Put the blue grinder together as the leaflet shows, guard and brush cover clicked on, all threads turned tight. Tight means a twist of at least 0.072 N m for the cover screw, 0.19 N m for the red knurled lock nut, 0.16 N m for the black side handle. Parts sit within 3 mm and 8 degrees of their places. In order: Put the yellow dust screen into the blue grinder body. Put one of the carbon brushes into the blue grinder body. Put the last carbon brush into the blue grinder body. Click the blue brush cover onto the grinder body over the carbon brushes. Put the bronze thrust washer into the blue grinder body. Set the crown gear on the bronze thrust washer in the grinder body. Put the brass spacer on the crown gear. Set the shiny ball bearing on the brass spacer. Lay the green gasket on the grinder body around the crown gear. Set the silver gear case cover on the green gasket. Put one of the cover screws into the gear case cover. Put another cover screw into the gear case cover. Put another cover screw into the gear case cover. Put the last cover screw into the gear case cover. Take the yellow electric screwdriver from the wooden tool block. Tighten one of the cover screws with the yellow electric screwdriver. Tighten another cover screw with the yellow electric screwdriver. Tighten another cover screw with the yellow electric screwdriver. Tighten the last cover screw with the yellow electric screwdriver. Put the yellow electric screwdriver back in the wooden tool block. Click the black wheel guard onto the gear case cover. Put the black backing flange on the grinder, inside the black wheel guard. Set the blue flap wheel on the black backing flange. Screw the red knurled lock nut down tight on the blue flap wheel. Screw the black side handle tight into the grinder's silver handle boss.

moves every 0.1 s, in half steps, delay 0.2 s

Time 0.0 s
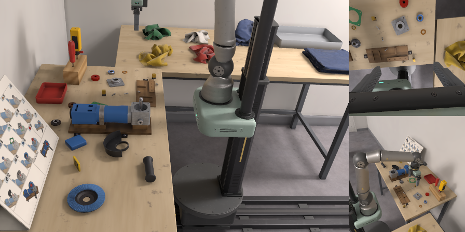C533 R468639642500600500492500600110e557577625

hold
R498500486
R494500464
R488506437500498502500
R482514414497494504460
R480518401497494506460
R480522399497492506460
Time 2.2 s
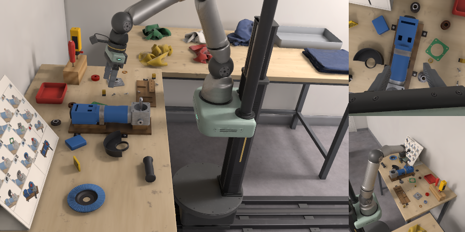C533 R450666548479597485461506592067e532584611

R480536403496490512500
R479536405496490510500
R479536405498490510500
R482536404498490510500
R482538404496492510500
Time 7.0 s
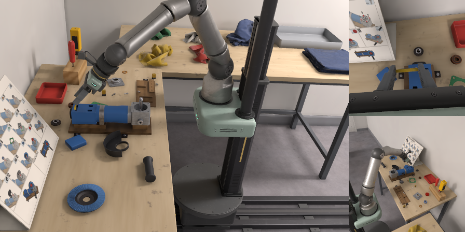C533 R422676536437577488489506599045e526593591

hold
hold
hold
R500514500500500498500
R502526500
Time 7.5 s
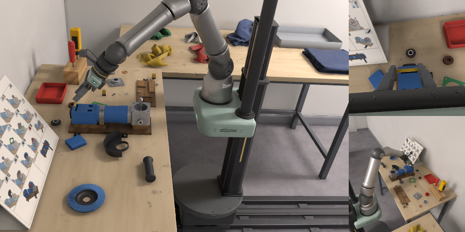C533 R421677541436576489491506599045e526592592

R502526500498500498500
R502518500
R503510505
R505504507502500498500
R499504504506500487500
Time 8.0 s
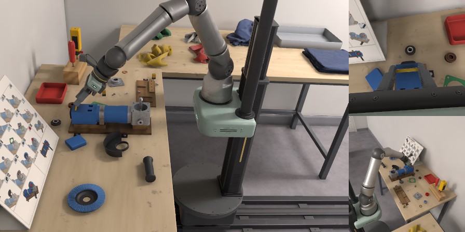C533 R421683541437577489491507599045e525593591

R496504501511502473500
R494504501512502467500
R494504501511500469500
R494506499507500483500
R496508499503500494500
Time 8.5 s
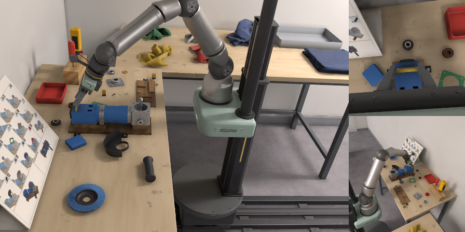C533 R421683541453588495492501600045e517596593

R498512500
R498518500
R498520500
R498516500
hold
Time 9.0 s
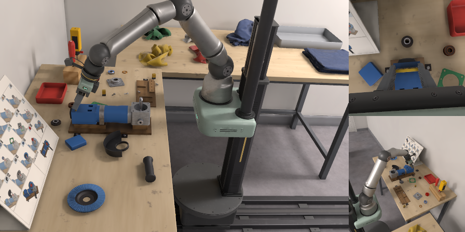C533 R420687541458591497492500600045e513600592

R498502500
hold
hold
R498502500500500502510
hold
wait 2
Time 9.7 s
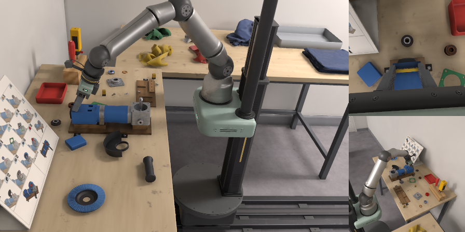C533 R420688541458591497492500600055e512601592

R500496500
R502494500
R504480501
R506460499
R506460501
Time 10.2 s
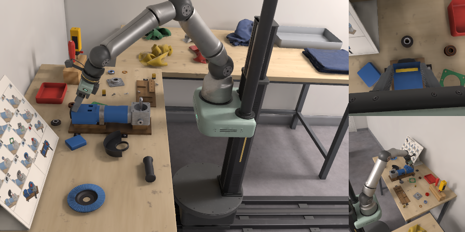C533 R420687541458591497492500600055e513600592

R502480500
hold
hold
hold
R505498521500498498500
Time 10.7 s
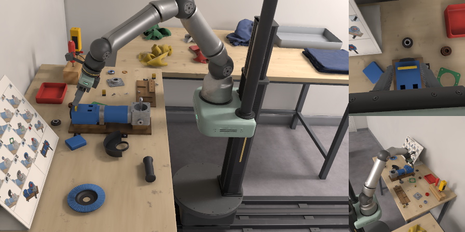C533 R421681541458590497492500600055e515598593

R510498546501498494500e504484535
R518502572502498488500
R522512587503496484471
R523518593503494480500
R525522595504492476500
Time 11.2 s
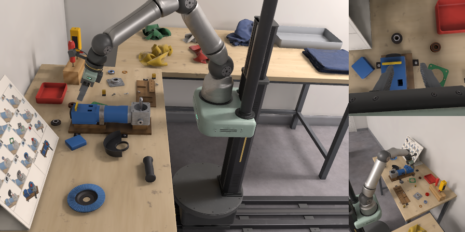C533 R424682553463593497490499600054e516595599

R525524595504492476500
R525526593504492476500
R525528593504494476500
R525530593502494476500
R524528589502494478500
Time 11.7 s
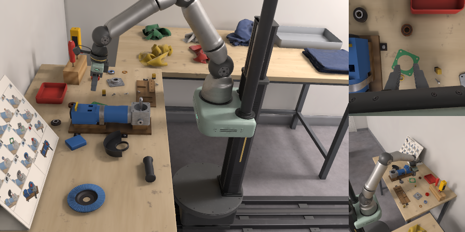C533 R431688579484599499483498599026e515593613

R521528581503494484500
R516522562502496490500
R509516542
R503508521500500498500
R501502506
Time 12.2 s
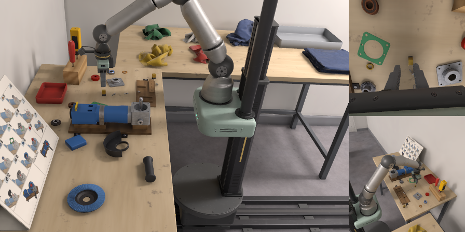C533 R436695601499600499478500598026e513593622

hold
hold
R500524500500506500500
R498546500500510500500
R498542498
R500524500
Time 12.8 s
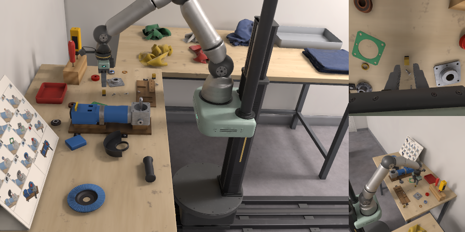C533 R437698602500600500480500598026e512594623

R500518500
R500518500
R500510500
R500502500
R500500500500500500482
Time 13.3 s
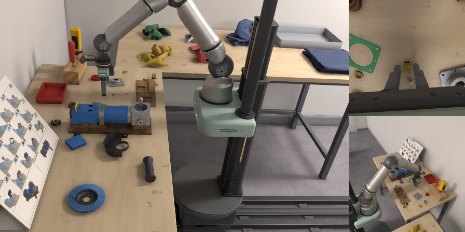C533 R436706602500600500482500598026e509597622

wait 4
R500500500500500500497
R500500500500500500497
R500500500500500500504
hold
hold
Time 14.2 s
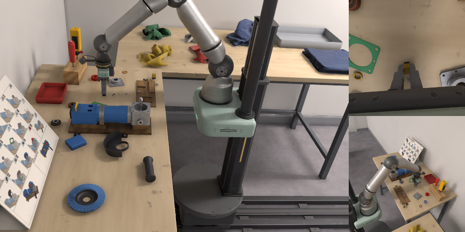C533 R436706602500600500482500598011e509597622

hold
R500488500500500500490
R499476496
R498470473500502500500
R496468449498502502500
R497462431495502503500
R497458422493504505500
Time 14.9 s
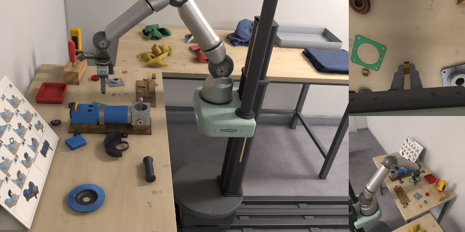C533 R436701598500600499483501599011e510596621

R496456418493504507500
R496458416493504507500
R496458416491506507500
R496460416491506507500
R496462416491504507500
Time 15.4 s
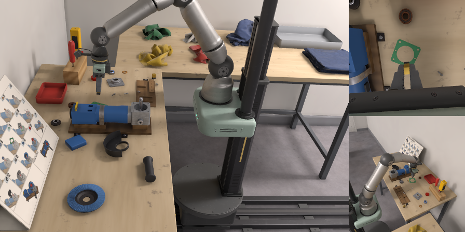C533 R435690576494600493487506599011e513594615

R494464414491504507500
R496470416493504505500
R497480422495504503500e490512476
R497496445
R497506469498500502500
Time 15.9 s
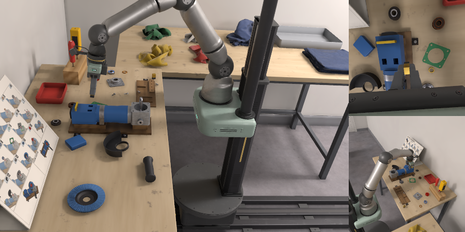C533 R434680552488598486491513599011e514594607

R500508486
hold
R500500500
hold
R500502500
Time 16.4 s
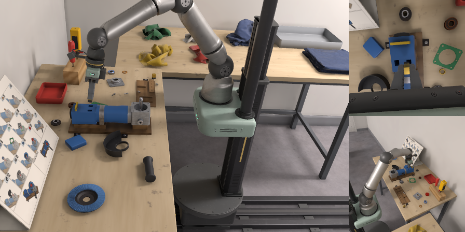C533 R434681546487598485491514599011e512596604

R500514502
R500526502
R500524500
R500516500
R503508505
R505504507502500498500
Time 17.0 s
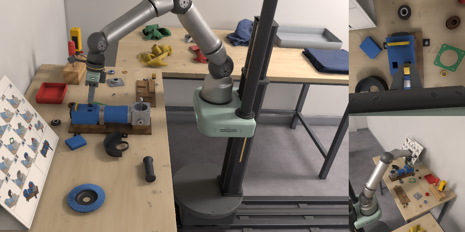C533 R434685546487598485491514599011e511597604

R503502505509500493500
R502504500516500487500
R502504500519500483500
R500504500519500483500
R500506500512500488500
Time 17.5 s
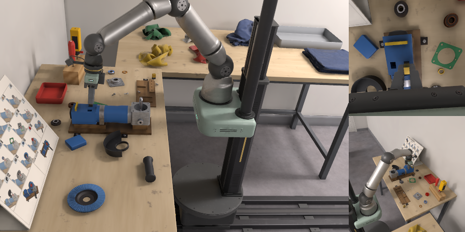C533 R434686546493600493492507599011e509599601

R500510500
R500514500
R500516500
R500510500
hold
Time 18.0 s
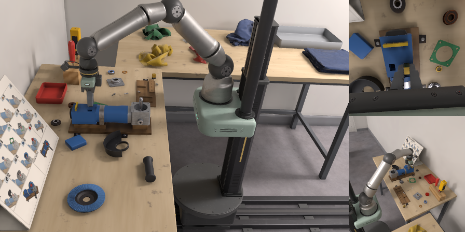C533 R433688546500600500492500600011e504605597

hold
R500500500500500500510
R500500500500500500508
hold
hold
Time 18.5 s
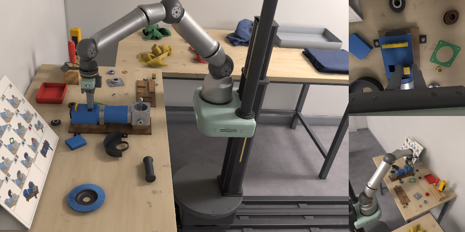C533 R433689546500600500492500600021e504605597

R500498498
R500494498
R500482500
R500462500
R500460500
hold
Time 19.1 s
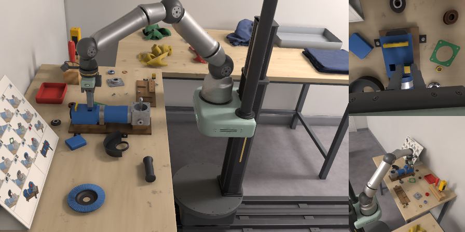C533 R434687546500600500492500600019e504605597

R500498500
hold
hold
R510498522
R523494546502498500500
